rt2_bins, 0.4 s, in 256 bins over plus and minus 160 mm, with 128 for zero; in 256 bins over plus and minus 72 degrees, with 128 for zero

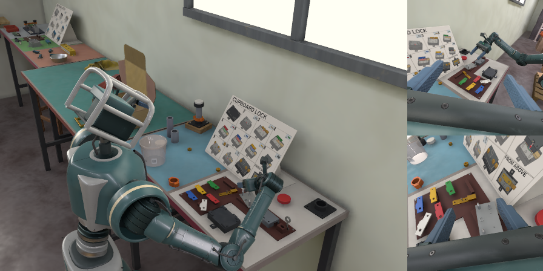R 565 -82 119, 18 80 -57, 98 -22 0, 75. L 291 301 324, 60 -79 -16, -80 -58 -12, 110. Base. Camera -264 -1075 1024, 46 75 -48, 86 -51 2

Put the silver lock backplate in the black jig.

0 141 132 92 128 128 128 81 128 128 128 128 128 128 0 128 128 128
